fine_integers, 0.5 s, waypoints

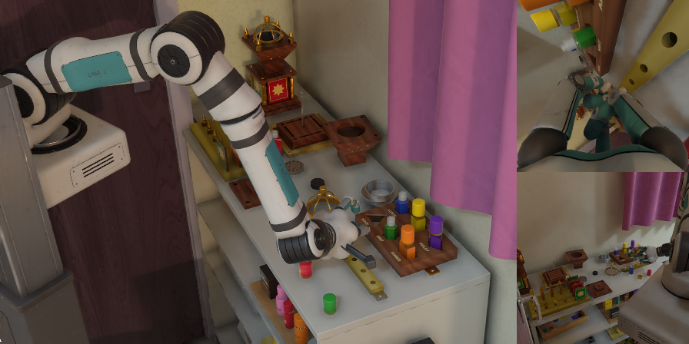R 452 -427 60, 84 22 -50, -39 88 -27, 13, tips 0 -12 145, -22 7 87, -9 -14 111, -9 13 147, -39 -13 146. Base. Camera -594 -1286 1115, 57 61 -55, 69 -72 -8
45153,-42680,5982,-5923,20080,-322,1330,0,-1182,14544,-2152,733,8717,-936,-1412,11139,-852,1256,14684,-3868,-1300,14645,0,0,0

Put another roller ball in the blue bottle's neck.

53963,-43585,8639,-706,21126,-3322,0,0,-748,14310,-2013,655,9335,-1150,-1644,10477,-647,721,14430,-3862,-1301,14640,5,1,-1
